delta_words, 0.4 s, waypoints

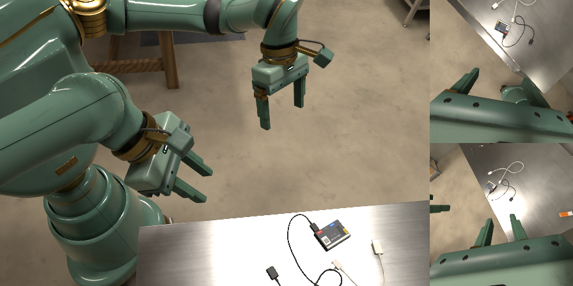R -26 431 237, 57 82 -4, -21 9 -97, 36. L 139 479 434, 16 95 -27, -77 -4 -63, 93. Camera 765, -1 80 59, 100 1 0

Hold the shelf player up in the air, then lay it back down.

R right 76 up 13 away 14 tipnear 6 ccw 15 tipright 21 L right 91 down 10 near 93 tipnear 9 cw 6 tipright 8
